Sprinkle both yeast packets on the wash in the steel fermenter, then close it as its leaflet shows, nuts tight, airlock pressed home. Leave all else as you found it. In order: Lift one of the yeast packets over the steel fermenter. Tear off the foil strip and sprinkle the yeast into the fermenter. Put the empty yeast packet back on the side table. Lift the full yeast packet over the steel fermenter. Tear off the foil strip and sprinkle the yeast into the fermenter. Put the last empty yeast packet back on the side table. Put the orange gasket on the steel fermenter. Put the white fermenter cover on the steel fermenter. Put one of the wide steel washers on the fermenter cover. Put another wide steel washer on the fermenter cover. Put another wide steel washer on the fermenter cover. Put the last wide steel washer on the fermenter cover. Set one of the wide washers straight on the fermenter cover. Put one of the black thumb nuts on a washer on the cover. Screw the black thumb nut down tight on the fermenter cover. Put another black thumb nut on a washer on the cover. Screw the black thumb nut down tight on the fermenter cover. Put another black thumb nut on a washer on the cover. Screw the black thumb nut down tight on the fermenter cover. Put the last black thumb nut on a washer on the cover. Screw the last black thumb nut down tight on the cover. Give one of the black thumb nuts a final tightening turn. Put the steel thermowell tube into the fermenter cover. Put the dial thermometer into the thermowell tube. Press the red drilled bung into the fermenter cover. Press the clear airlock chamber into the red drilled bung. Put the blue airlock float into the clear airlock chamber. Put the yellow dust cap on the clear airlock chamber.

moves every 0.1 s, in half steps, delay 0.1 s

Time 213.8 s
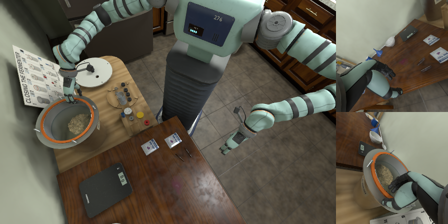C563 R406660345501600500475500403034t513516605i517563606m503562605e430618438 L576660291500600500566500575033t513483604i517439605m503438605e655580324

Rm500502500
hold
hold
R500490503
R500480503
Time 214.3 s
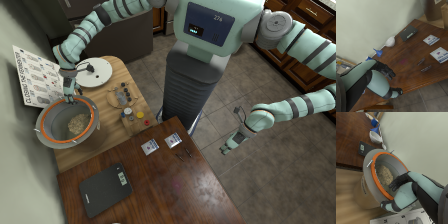C563 R406660345501600500475500403038t513514605i518564606m503565605e430618438 L576660291500600500566500575033t513483604i517439605m503438605e655580324

R501468501
R501460501
R501462501
R501468501
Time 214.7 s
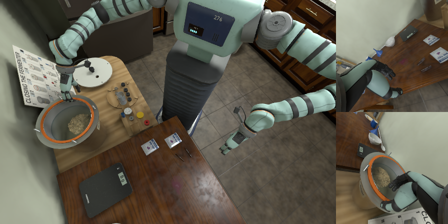C563 R406653345501600500475500403038t513514605i518564606m503565605e429615438 L576660291500600500566500575033t513483604i517439605m503438605e655580324

R503478503
hold
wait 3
R501496501
hold
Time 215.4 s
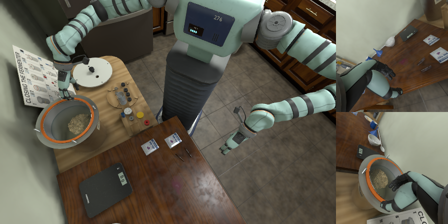C563 R406650345501600500475500403038t513514605i518564606m503565605e428613438 L576660291500600500566500575033t513483604i517439605m503438605e655580324

hold
R497496516500506500500t500498500i500503500m500502500
R493496532500512500500t500492500i500508500m500508500
R490494550499520501500
R485494567499526501500e503484559
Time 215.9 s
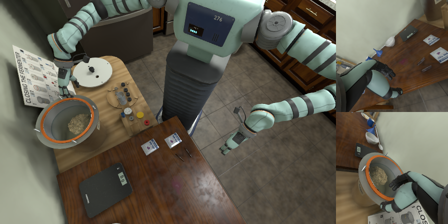C563 R405650349501600500468500405046t513510605i518569606m503569605e428612441 L576660291500600500566500575033t513483604i517439605m503438605e655580324

R483498579500530500500e508482566
R482506583503534500500
R483516579503536500500
R483526573500536500500
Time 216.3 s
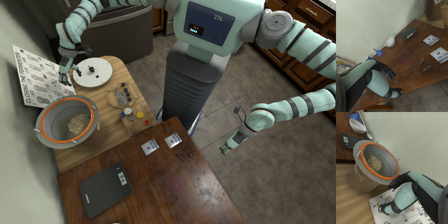C563 R401651366500600500447500415053t512506605i518572606m503572605e430607456 L576660291500600500566500575033t513483604i517439605m503438605e655580324

R483538570500534500500
R484546569501534501500
R484548569501536501500
R485548567500536500500
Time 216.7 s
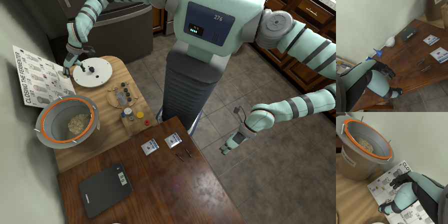C563 R396661383500600500424500435053t512506605i518572606m503572605e435608469 L576660291500600500566500575033t513483604i517439605m503438605e655580324

R485548567500536500500e527532530
R485548567501536501500
R485548565501536501500
R484548566501534501500
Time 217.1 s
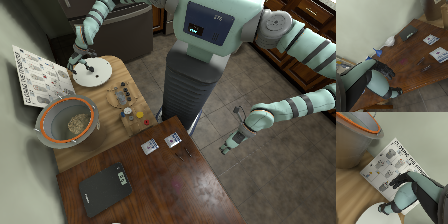C563 R393673398500600500409500459053t512506605i518572606m503572605e441615476 L576660291500600500566500575033t513483604i517439605m503438605e655580324

R485550567501534501500
R485548567500536500500
R485546567500536500500
R485548567501536501500
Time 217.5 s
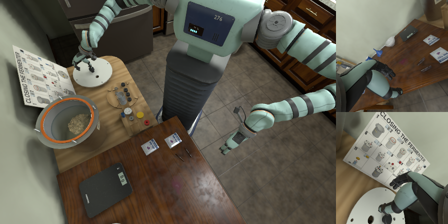C563 R389683411500600500402500481053t512506605i518572606m503572605e446620479 L576660291500600500566500575033t513483604i517439605m503438605e655580324

R484548566501536501500
R485548565501534501500
R488542559501530501500
R488534549500526500500
